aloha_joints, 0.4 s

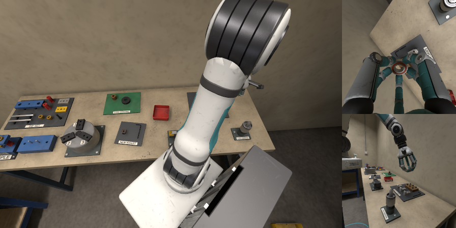R joints 80 13 120 6 24 -132, 166 -527 229, 11 -38 -92, 69 70 -20, 37, tips 0 -25 146, 25 -8 145, 16 22 146, -16 22 145, -24 -8 145. Torso joints 767. Camera -9 134 842, 40 -40 -82, -71 -71 0
[1.393, 0.226, 2.100, 0.111, 0.415, -2.311, 0.23, 0.000, -0.025, 0.146, 0.025, -0.008, 0.145, 0.016, 0.022, 0.146, -0.016, 0.022, 0.145, -0.024, -0.008, 0.145, 0.767]

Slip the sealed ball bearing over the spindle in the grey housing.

[1.564, 0.262, 2.053, 0.058, 0.659, -2.299, 0.14, 0.000, -0.016, 0.141, 0.014, -0.003, 0.140, 0.010, 0.011, 0.139, -0.009, 0.011, 0.140, -0.013, -0.005, 0.140, 0.767]
